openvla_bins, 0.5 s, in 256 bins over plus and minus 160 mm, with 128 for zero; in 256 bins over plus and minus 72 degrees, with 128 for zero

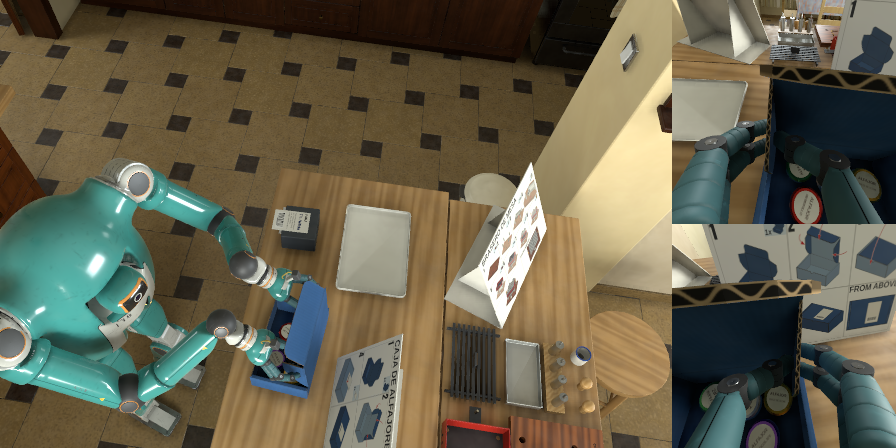R -105 366 1434, 72 54 43, -29 80 -52, 0, tips 0 4 141, 12 21 146, -12 20 145. L -61 210 1533, 75 45 48, -15 83 -54, 0, tips 0 -4 141, 12 -20 146, -12 -20 145. Base. Camera 2356, 5 -53 -84

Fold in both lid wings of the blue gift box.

101 138 151 122 153 111 0 128 129 128 128 127 127 128 127 128 101 135 151 120 153 112 0 128 128 128 128 128 128 128 129 128 128 128 128
